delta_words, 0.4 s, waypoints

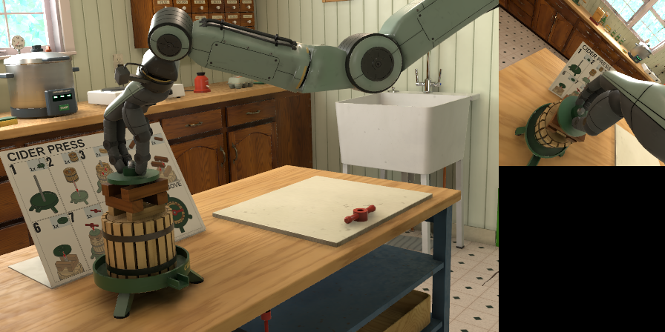R -229 230 1059, 1 100 1, -73 0 68, 26, tips 19 33 149, 31 78 150, 8 78 150, -13 51 67. Base. Camera 482, -1 23 97, 100 5 0

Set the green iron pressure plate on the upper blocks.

R down 6 tipaway 0 close 14t501518495i499491498m500490496r500500500
